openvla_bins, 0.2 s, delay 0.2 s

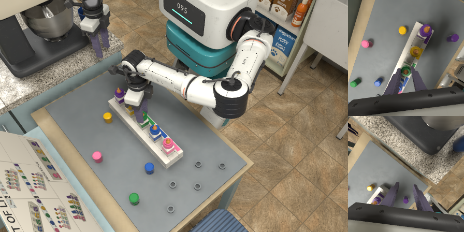R -277 -259 1204, -1 57 82, 33 -77 54, 48. L -114 -4 1103, 0 57 82, 28 -79 55, 34. Base. Camera 1019, 1 -57 -82

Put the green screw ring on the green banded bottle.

128 128 128 128 128 128 96 128 128 128 128 128 128 48 128 128 128
